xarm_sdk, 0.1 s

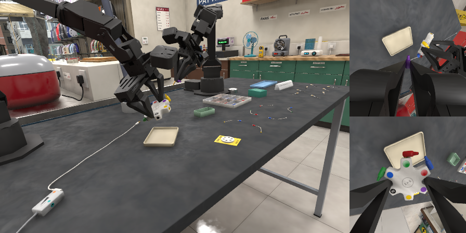R 378 -136 113, 2 45 -89, -40 83 40, 55. L 340 -27 170, -7 -60 -80, 35 -76 54, 7. Camera 796 -422 255, -73 60 -32, 65 76 -6
right.set_servo_cartesian([378.1, -135.6, 112.6, 155.8, 11.2, -159.3])
right.set_gripper_position(710)
left.set_servo_cartesian([340.1, -27.0, 170.0, 145.8, 15.0, 14.6])
left.set_gripper_position(88)

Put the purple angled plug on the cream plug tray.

right.set_servo_cartesian([393.9, -159.7, 105.2, 159.1, 4.1, -172.0])
right.set_gripper_position(581)
left.set_servo_cartesian([340.4, -37.9, 157.6, 148.6, 17.7, 23.7])
left.set_gripper_position(0)
